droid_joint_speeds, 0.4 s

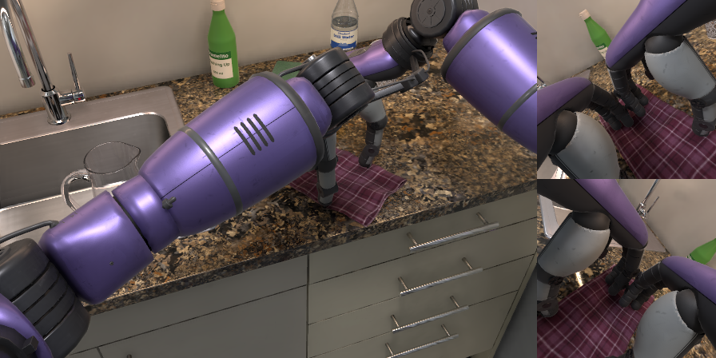R joints 50 5 -24 65 45 -77 -27, 918 -76 27, -6 8 -100, 63 78 3, 107, tips 26 14 217, 42 141 219, 11 153 218, -17 70 115, -37 69 105. L joints 60 10 -69 84 19 -90 84, 859 5 27, 5 -9 -99, -94 -34 -2, 114, tips 27 -10 217, 42 -144 219, 11 -156 218, -17 -70 116, -37 -69 104. Torso joints 586. Camera 113 202 713, 73 -13 -67, -21 -98 -4

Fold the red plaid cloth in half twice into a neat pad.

[-0.18, 0.10, -0.09, 0.42, -0.17, 0.01, 0.51, 0.53, 0.000, 0.068, 0.001, -0.002, -0.021, 0.000, 0.000, -0.027, 0.002, 0.000, 0.000, -0.013, 0.001, 0.000, -0.013, -0.03, 0.15, -0.01, 0.18, 0.10, 0.18, -0.24, 0.47, 0.001, -0.065, 0.003, -0.002, 0.022, 0.000, 0.000, 0.032, 0.003, 0.000, 0.000, -0.013, 0.001, 0.000, -0.012, -0.001]
